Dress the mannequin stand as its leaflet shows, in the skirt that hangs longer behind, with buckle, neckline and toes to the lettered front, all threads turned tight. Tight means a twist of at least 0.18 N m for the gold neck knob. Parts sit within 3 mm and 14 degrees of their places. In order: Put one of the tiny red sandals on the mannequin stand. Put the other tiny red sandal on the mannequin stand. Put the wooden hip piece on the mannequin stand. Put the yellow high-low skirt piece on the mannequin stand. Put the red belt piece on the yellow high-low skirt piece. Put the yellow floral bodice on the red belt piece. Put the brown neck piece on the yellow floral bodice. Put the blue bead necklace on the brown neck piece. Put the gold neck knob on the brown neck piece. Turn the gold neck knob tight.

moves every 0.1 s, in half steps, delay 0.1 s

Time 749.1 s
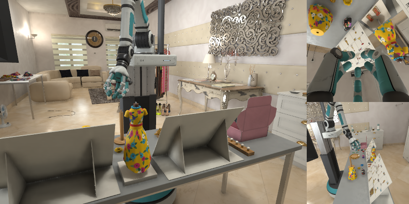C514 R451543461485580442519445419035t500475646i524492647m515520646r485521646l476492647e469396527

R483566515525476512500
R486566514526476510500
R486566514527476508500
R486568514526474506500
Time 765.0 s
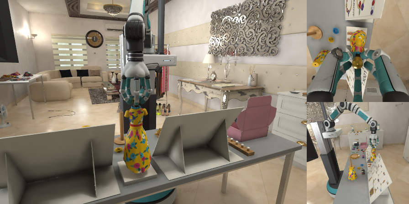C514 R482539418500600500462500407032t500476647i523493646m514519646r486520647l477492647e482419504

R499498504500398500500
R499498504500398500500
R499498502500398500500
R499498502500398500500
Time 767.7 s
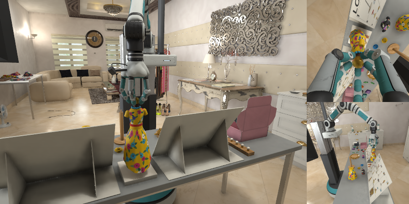C514 R482538419500600500525500597029t500478647i522493646m514519646r487518647l479493647e482419504

Rt500505500i496502500m498496500r503496500l504501500
R499500502t500500499i495502500m498496500r503496500l504502500
Rt500503498i497501498m498497498r502497498l503501498
R499502502t500509496i490503494m494491494r506491494l510503494
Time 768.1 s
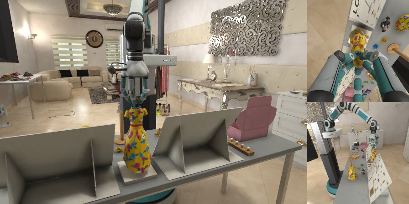C514 R482538419500600500525500597023t500480647i519494648m512516647r489515648l482494647e482419504

R499502502t500514493i483505489m490486490r510486489l517505490
Rt500515492i481506489m489484489r512484488l518506489
hold
Rr511485489
hold
hold
R497500503
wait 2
R497500503500542500500
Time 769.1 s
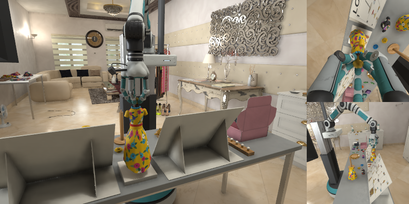C514 R482538419500600500525500597020t500482646i518494646m510516646r490514646l484494646e482419504

R497500503500586500500
R499500504500602500500
R499500504500604500500
R499500504500604500500r510484489
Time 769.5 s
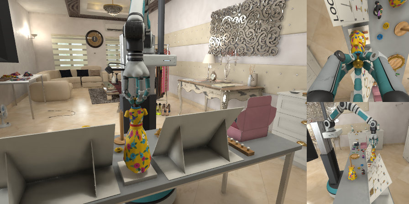C514 R482538419500600500575500566020t500482646i518494646m511516646r490514646l484495646e482419504

R499500504500604500500
R499500504500602500500
R499500504500602500500
R499500504500602500500
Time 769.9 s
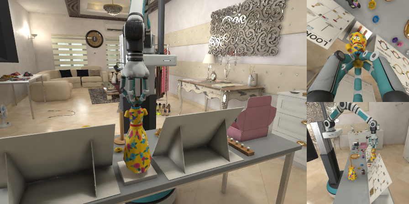C514 R482538419500600500600500494020t500482646i518494646m510516646r490514646l484495646e482419504

R499498504501602498500
R499498504501602498500m491483489l516506490
R500500504500602500500
R501498503500602500500
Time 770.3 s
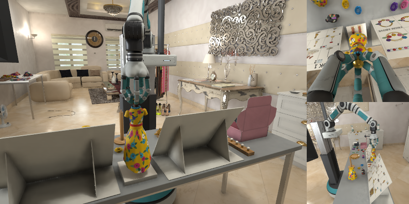C514 R482539419500600500567500426020t500482646i518494646m511516646r490514646l484495646e482419504

R501498503500602500500
R501498503500604500500
R501498503500604500500
R501498503500602500500
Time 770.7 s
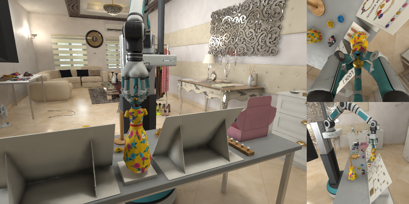C514 R482539419500600500495500400020t500482646i518494646m511516646r490514646l484495646e482419504

R501498503500602500500
R499498502498602499500
R499498502498602499500
R500498500500602500500
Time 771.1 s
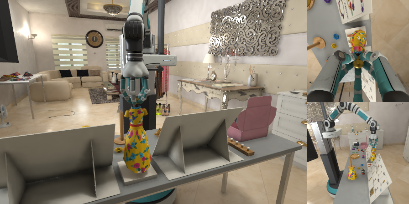C514 R482539419500600500427500432020t500482646i518494646m511515646r490514646l484495646e482419504

R500498500500602500500
R500498500499602502500
R500498500499602502500
R500498500498602499500
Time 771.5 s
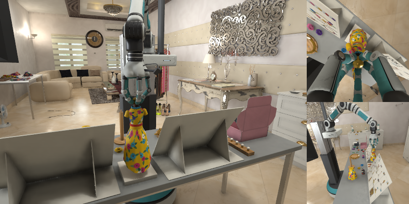C514 R482539419500600501400500503020t500482646i518494646m511515646r490514646l484495646e482419504

R500498500498602499500i482506489r509483489l516506491
R497498501500602500500
R497498501500602500500
R497498501500604500500
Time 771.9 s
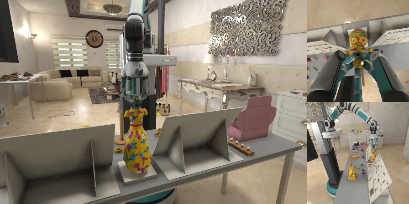C514 R482539419500600500431500572020t500482646i518494646m511515646r490514646l484495646e482419504

R497498501499596502500
R497498501499558502500
R499498502500520500500
hold
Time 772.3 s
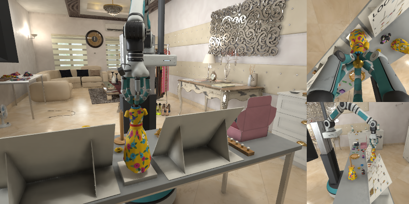C514 R482539419500600500479500598020t500482646i518494646m511516646r490514646l484495646e482419504

hold
Rt500507496i491503495m496491495r505491495l508503495
Rt500499500i499500500m500499500r501500500l501500500
Ri501500500m500501500r500501500l499500500
hold
Rt500500499i500500499m501500499r500500499l500500499
Rt500499499i501500499m501500499r499500499l499500499
Rt500496500i503499500m503502500r498503500l497499500
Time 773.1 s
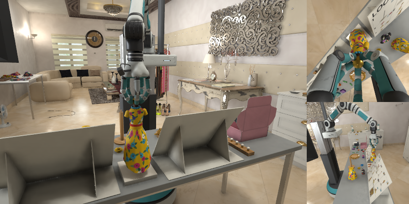C514 R482539419500600500479500598025t500480646i520494646m511518646r489516646l482494646e482419504

Rt500496500i504499500m503503500r498503500l496499500
Rt500498500i502499500m502502500l498499500
Rt500499500l498499500
R499498502500478500500i500500501m500500501
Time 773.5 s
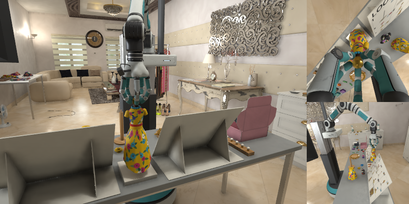C514 R482539419500600500479500598031t500476646i523493646m514520646r487519646l479493646e482419504

R499498502500436500500r499501501l499500501
R499498502500408500500l499500501
R499498502500398500500r499501500
R499498502500398500500i501500500
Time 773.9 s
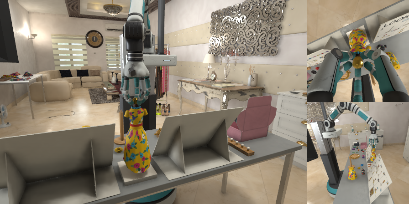C514 R482539419500600500434500575032t500476646i523493647m514520647r486520647l477493647e482419504

R499498504500398500500
R499498504500398500500
R499498502501398498500
R499498502501398498500
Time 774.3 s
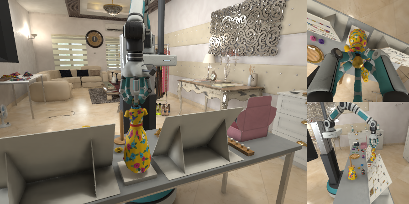C514 R482539419500600500400500507033t500476646i524493647m514520647r486520646l477493647e482419504

R499498502500398500500
R499498502498398499500
R501498503500398500500
R499498502500398500500
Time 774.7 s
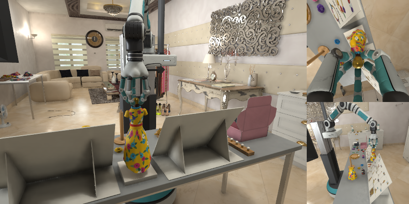C514 R482539419500600500424500435033t500476646i524493647m514520647r486520646l477493647e482419504

R499498502500398500500
R499498502500398500500
R499498502500398500500
R499498502500398500500
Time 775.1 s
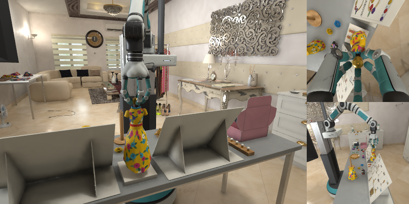C514 R482539419500600500491500400033t500476646i524493647m514520647r486520646l477493647e482419504

R499498502500398500500
R499498502500398500500
R499498504500398500500
R499498504500398500500
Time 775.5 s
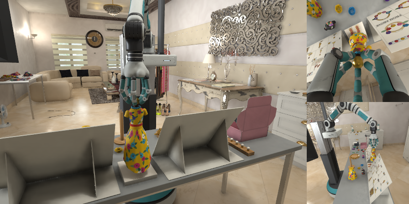C514 R482539419500600500563500423033t500476646i524493647m514520647r486520646l477493647e482419504

R499498502500398500500
R501498503500398500500
R501498503500398500500
R499498502500398500500
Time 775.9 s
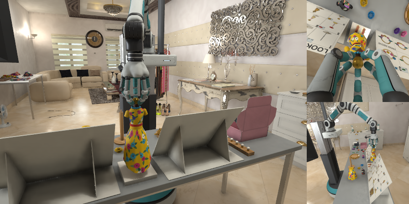C514 R482539419500600500599500489033t500476646i524493647m514520647r486520646l477493647e482419504

R499498502500398500500
R499498502500398500500
R499498502500398500500
R499498502498398499500
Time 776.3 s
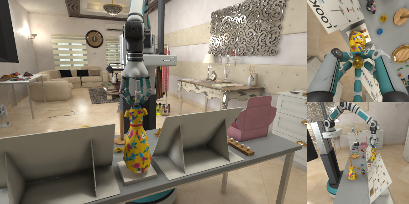C514 R482539419500600501578500562033t500476646i524493647m514520647r486520646l477493647e482419504

R499498502498398499500
R499498504500422500500
R499498504500462500500
hold
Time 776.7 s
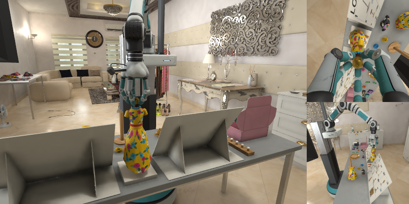C514 R482539419500600500526500597033t500476646i524493647m514520647r486520646l477493647e482419504

hold
R501496503t500501500i498500500m499498500r501499500l502501500
Rt500504500i495501500m497496500r502496500l505502500
Rm497496500
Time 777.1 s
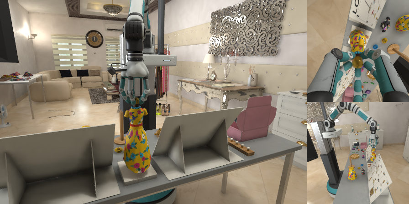C514 R482538419500600500525500597031t500477646i523493647m514519647r486520646l478493647e482419504

R499498502t500504501i495502500m497496500r503496500l505502500
R499500502t500504501i494502500m497496500r503496500l506502500
R499502502t500505500i499500499m500499499r503496500l501500499
Rt500503498i494502497m497495497r503497498l506501497
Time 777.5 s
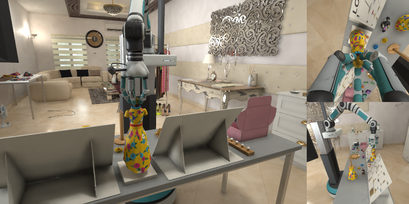C514 R482538419500600500525500597023t500481648i519494648m511516648r488516647l481495648e482419504

Rt500508495i487504492m492489493r507491493l513504492
Rt500512492i480506488m488484489r511485489l520506488
Rt500513492i479507487m488483488r512485488l521506487
R499498502500508500500i480506488r511485489l520505488
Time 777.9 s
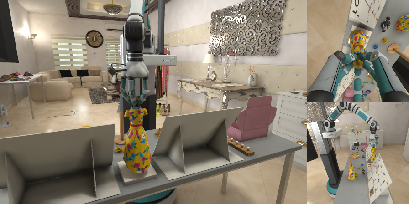C514 R482539419500600500525500597020t500482646i518494646m510515646r489514646l483495646e482419504

R499498502500542500500
R499498502500580500500r511486490
R499498502500600500500
R499498502500602500500
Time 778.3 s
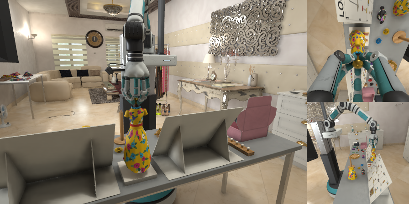C514 R482539419500600500562500579020t500482646i518494646m511514646r489514646l483496646e482419504

R499498502500602500500
R499498502500602500500
R499498502500602500500
R499498502500602500500
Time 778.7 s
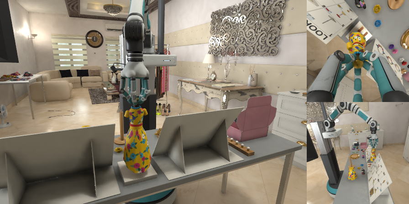C514 R482539419500600500599500513020t500482646i518494646m511514646r489514646l483496646e482419504

R499498502500604500500m487485489l520504489
R499498502500604500500
R499498502500602500500
R499498502500602500500
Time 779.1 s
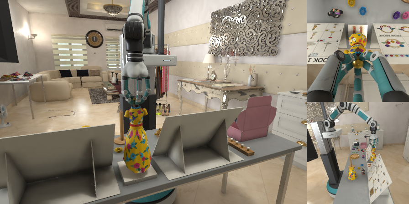C514 R482539419500600500580500439020t500482646i518494646m511514646r489514646l483495646e482419504

R499498502500602500500
R499498502500602500500
R499498502500602500500
R499498502500602500500
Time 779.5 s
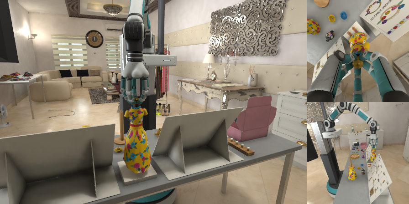C514 R482539419500600500514500401020t500482646i518494646m511514646r489514646l483495646e482419504

R499498502500602500500
R499498502500602500500
R499498502500602500500l521503488
R499498502500602500500
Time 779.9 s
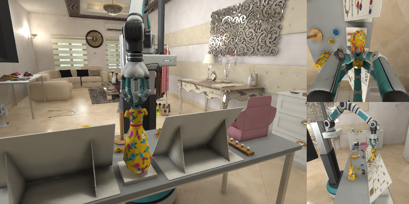C514 R482539419500600500441501419020t500482646i518494646m510514646r489514646l483495646e482420504

R501498503500602500500
R501498503499604502500
R499498502499604502500
R499498502500602500500
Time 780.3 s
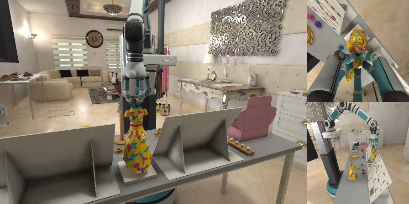C514 R482539419500600500401500484020t500482646i518494646m510514646r489514646l483495646e482419504

R499496502498602499500
R499496502498602499500
R499498502500602500500
R499496502500602500500r512487490
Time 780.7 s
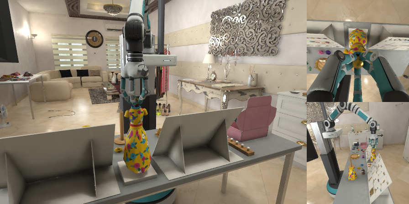C514 R482539419500600500418500558020t500482646i518494646m510514646r489514646l483495646e482419504

R499496502500602500500
R499496502500596500500
R499496502500560500500
hold
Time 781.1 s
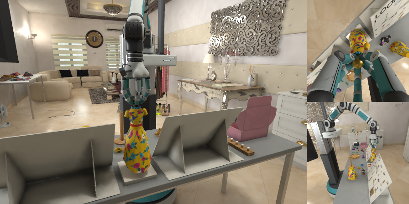C514 R482539419500600500476500597020t500482646i518494646m510514646r489514646l483495646e482419504

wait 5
R499494502
hold
hold
Rt500506497i490503495m493492495r507493495l511502495
Rt500499500i499500500m500499500r500499500l501500500
Ri501500500m500501500r500501500l499500500
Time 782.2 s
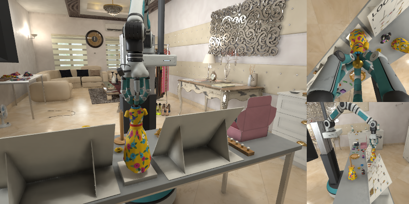C514 R482539419500600500479500598020t500482646i518494646m510515646r489514646l483495647e482419504

hold
Rt500500499i500500499m500500499r500500499l500500499
Rt500499499i501500499m501500499r500500499l500499499
Rt500496499i503499499m502502499r498502499l497498499
Ri503499500m502503499r498503499
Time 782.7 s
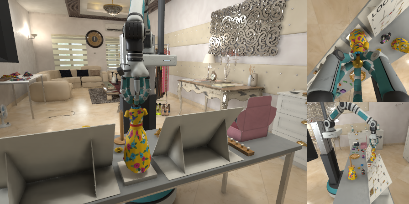C514 R482539419500600500479500598025t500480646i520494646m512517647r487516646l480494647e482419504

Rt500499501m501502500
Rt500500501m501502501r500501501
R499500502500478500500t500500501r500501501
R499500502500436500500t500499500
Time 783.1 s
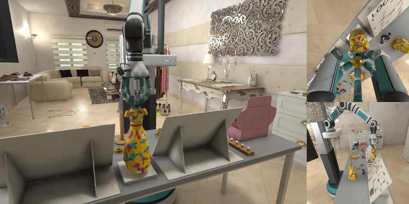C514 R482538419500600500479500598031t500477646i523493646m513519646r486519646l478493646e482419504

R501498503500408500500
R501498503500400500500t500499500
R499498502500398500500
R499498502500398500500m501500500
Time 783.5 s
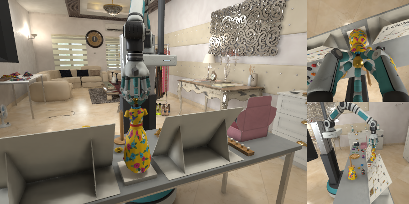C514 R482539419500600500428500569032t500476646i523493646m514520647r486519646l477493646e482419504

R499498502500398500500
R499498502500398500500
R499498502501398498500
R499498504501398498500
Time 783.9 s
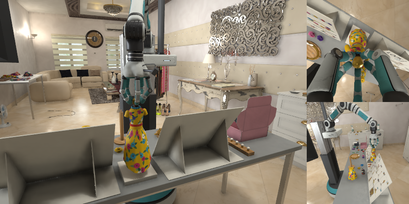C514 R482539419500600500400500498032t500476646i523493646m515520647r486519646l477493646e482419504

R499498504500398500500
R499496502498398499500
R499498502500398500500
R499498502500398500500
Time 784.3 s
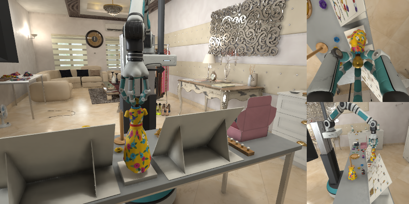C514 R482538419500600500430500429032t500476646i523493646m515520647r486519646l477493646e482419504

R501498503500398500500
R499498502500398500500
R499498502500398500500
R499498502500398500500
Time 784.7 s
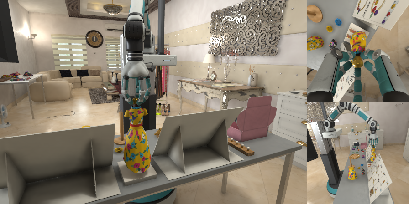C514 R482538419500600500500500400032t500476646i523493646m515520647r486519646l477493646e482419504

R499498502500398500500
R499498502500398500500
R499498502500398500500
R499498502500398500500
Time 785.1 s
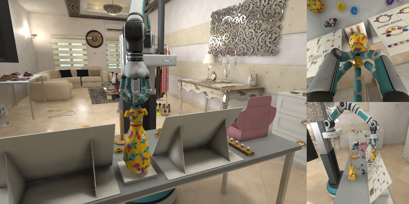C514 R482539419500600500570500429032t500476646i523493646m515520647r486519646l477493646e482419504

R499498502500398500500
R499498502500398500500
R500498504500396500500
R500498504500396500500
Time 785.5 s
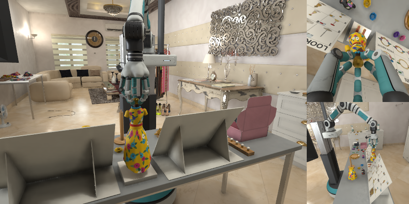C514 R482539418500600500600500498032t500476646i523493646m515520647r486519646l477493646e482419504

R499498502500398500500l499500500
R499498502500398500500
R499498502498398499500
R499498502498398499500
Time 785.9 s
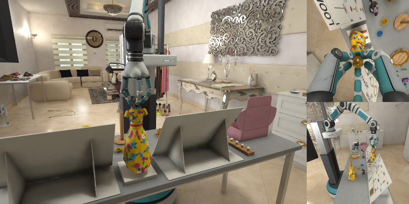C514 R482539419500600501572500570032t500476646i523493646m515520647r486519646l477493646e482419504

R499498502500422500500
R499498502500462500500
hold
hold
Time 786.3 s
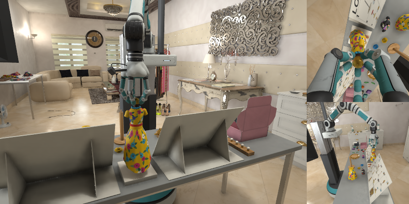C514 R482539418500600500524500597032t500476646i523493646m515520647r486519646l477493646e482419504

hold
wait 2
R500500504
hold
hold
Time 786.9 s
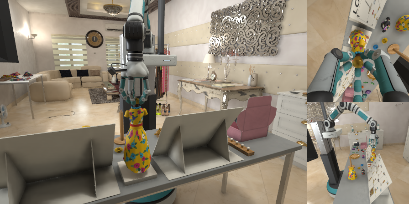C514 R482539419500600500524500597032t500476646i523493646m515520647r486519646l477493646e482419504

hold
R499496502t500503500i497500500m498497500r502498500l502500500
Rt500504500i496501500m497496500r502497500l504501500
Rt500504500i496501500m497496500r502497500
Rt500504500i496502500m496496499r503497500l504501500
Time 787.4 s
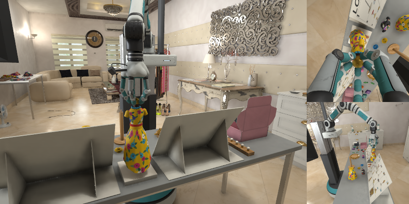C514 R482539419500600500525500597027t500479646i520493646m513517647r487517646l479493646e482419504

R499500502t500499500i495502500m496496500r503497500l504501500
R499502502t500499500i500500499m500499500r501498500l504501500
Rt500501500i498500499m499498499r500499500l501500500
Rt500507498i491503496m495492495r505493496l507502496
Rt500512495i484505492m490486491r509487492l514505492
Rt500514492i480507488m487482487r512483488l518506488
